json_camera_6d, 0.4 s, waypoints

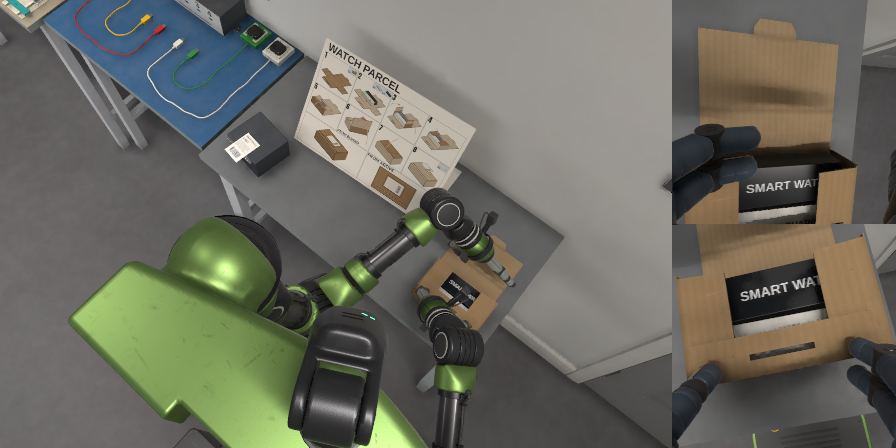R 247 196 1309, 29 5 96, 68 69 -24, 96, tips 0 -57 146, 12 56 147, -12 56 147. L 333 87 1332, 30 36 89, 71 54 -45, 96, tips 0 89 139, 12 -24 131, -12 -25 131. Base. Camera 1349, 1 -39 -92
{"right": {"position": [0.247, 0.196, 1.309], "rotation": [0.671, -0.724, -0.162, 0.683, 0.688, -0.245], "gripper": 0.096, "thumb": [0.000, -0.057, 0.146], "index": [0.012, 0.056, 0.147], "middle": [-0.012, 0.056, 0.147]}, "left": {"position": [0.333, 0.087, 1.332], "rotation": [0.637, -0.765, 0.095, 0.711, 0.536, -0.455], "gripper": 0.096, "thumb": [0.000, 0.089, 0.139], "index": [0.012, -0.024, 0.131], "middle": [-0.012, -0.025, 0.131]}, "base": [0.000, 0.000, 0.000]}

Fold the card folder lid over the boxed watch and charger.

{"right": {"position": [0.247, 0.200, 1.318], "rotation": [0.677, -0.721, -0.149, 0.685, 0.691, -0.233], "gripper": 0.081, "thumb": [0.000, -0.054, 0.146], "index": [0.012, 0.046, 0.149], "middle": [-0.012, 0.055, 0.146]}, "left": {"position": [0.421, 0.037, 1.376], "rotation": [0.606, -0.792, -0.068, 0.692, 0.568, -0.445], "gripper": 0.096, "thumb": [0.000, 0.089, 0.139], "index": [0.012, -0.023, 0.131], "middle": [-0.012, -0.025, 0.131]}, "base": [0.000, 0.000, 0.000]}
